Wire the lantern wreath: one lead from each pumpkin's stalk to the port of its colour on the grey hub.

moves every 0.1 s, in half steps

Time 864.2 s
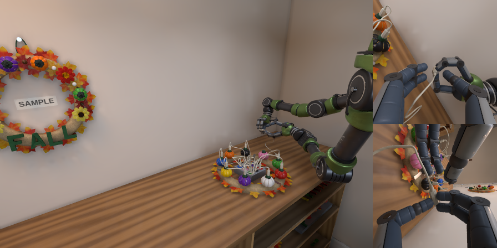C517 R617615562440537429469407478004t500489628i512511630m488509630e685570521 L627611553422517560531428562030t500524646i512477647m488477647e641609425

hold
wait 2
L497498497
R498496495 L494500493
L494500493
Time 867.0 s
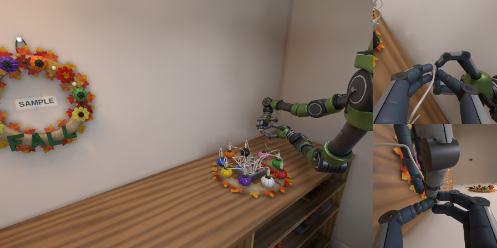C517 R617615562440537429469407478000t500490629i512510630m488501626e685570521 L625615559420508559536428559005t500510645i512488646m488488646e642604434

Lt500495500m500504500
Lt500501500m500504500
Lm500504500
Lm500504500
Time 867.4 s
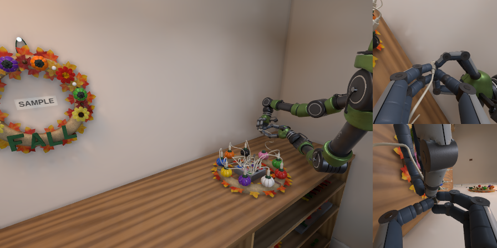C517 R617615562440537429469407478000t500490629i512510630m488501626e685570521 L625615559420508559536428559002t500509646i512486646m488493646e642604434

Lm500504500
Lm500505500
Lm500505500
Lt500490496i500507498m500506497
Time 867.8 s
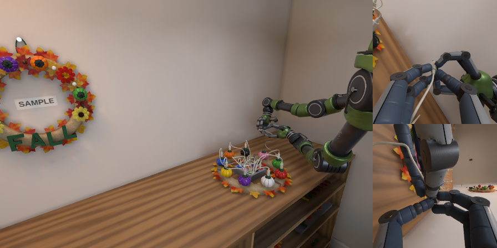C517 R617615562440537429469407478000t500490629i512510630m488501626e685570521 L625615559420508559536428559000t500510646i512486646m488498647e642604434

Rt500508496i500488493 Lt500480489i500515494m500512492
Lt500473484i500521491m500518489
L502498496t500476485m500517490
Lt500479487
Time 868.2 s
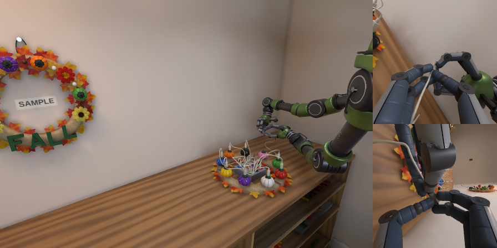C517 R617615563440537429469407478000t500490629i512510630m488501626e685570521 L625615559420508559536428559000t500502642i512488646m488500645e642604434

hold
Li500520490
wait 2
Lt500484490i500517491m500513492
Lt500497497i500508496m500501498
Lt500513502i500497499m500486501
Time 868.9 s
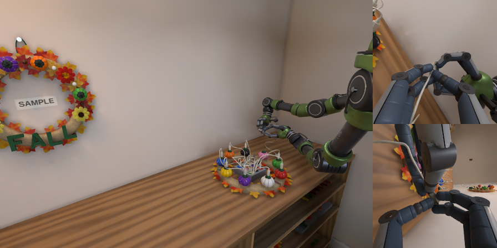C517 R617615563440537429469407478000t500490629i512510630m488501626e685570521 L625615559420508559536428559000t500502642i512488646m488499645e642604434

Lt500518503i500493500m500482502
Li500491501m500481502
Lm500490501
Li500497501
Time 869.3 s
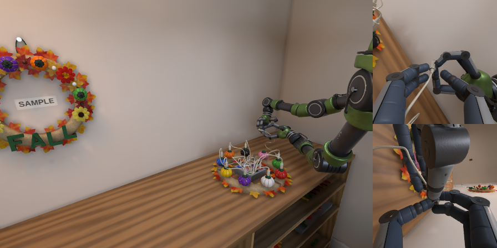C517 R617615562440537429469407478000t500490629i512511630m488501627e685570521 L625615559420508559536428559022t500520645i512480647m488481646e642604434

hold
Li500501500
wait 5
L500490468502498496500t500504500i500496500m500496500
R503498497503500499500 L500480437501496492500
R520506504507500494500 L486472414501494481500
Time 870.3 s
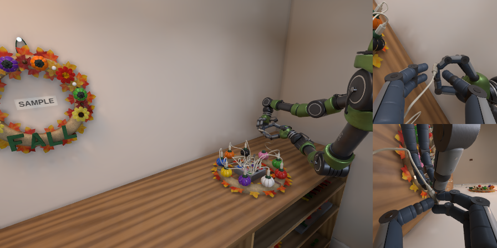C517 R617616563440537429469408478000t500490629i512511630m488501627e685570521 L625614554419510558534427559029t500523645i512478647m488478646e642606430

R537516511513502490500 L469466407501490472500m500499500
R548522515520502484500 L453466409501486461500
R551524519526502478500 L448468418501484457500
R548522520532500474500 L443470422501484455500
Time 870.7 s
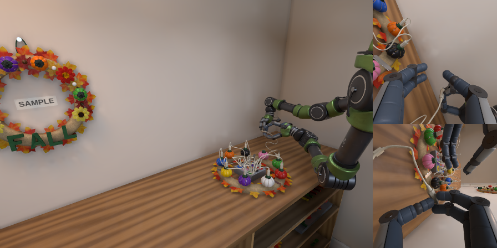C517 R624619566443550434461413468000t500490629i512511630m488501627e687574519 L619609541419526553514422560030t500524645i512477647m488477646e639612418

R545522517535500473500 L441472428500484452500
R543522516536498472500 L442472431500484452500
R541522515536498472500 L443472435500484452500
R541522515538498472500 L442474437500484452500
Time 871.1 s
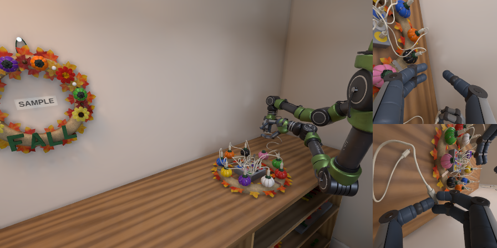C517 R631624569453569445450428453000t500490629i512511630m488501627e688581515 L610606530424546547489421560030t500524645i512477647m488477646e636614412

R541522515538496472500 L441476439500482452500
R540524514538496472500 L443476439500482452500
R540524514538496472500 L442476441500482452500
R540526514538494472500 L441478443500484452500
